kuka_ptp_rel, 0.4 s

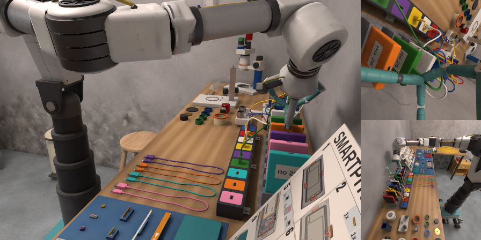R joints 80 32 -72 68 115 -72 -54, 713 -50 171, 0 71 -71, 11 70 70, 0, tips 0 -1 162, 6 4 167, -7 4 167. Torso joints 377. Base. Camera 611 -766 409, -23 90 -36, 97 25 -1

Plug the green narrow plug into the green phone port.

PTP_REL {A1 1.32, A2 0.62, A3 -1.57, A4 1.06, A5 1.25, A6 0.68, A7 0.54}
GRIP(14.8)
SET_thumb({thumb_x 0.0, thumb_y -19.8, thumb_z 10.1})
SET_index({index_x 26.5, index_y 15.5, index_z 14.6})
SET_middle({middle_x -23.9, middle_y 13.7, middle_z 13.8})
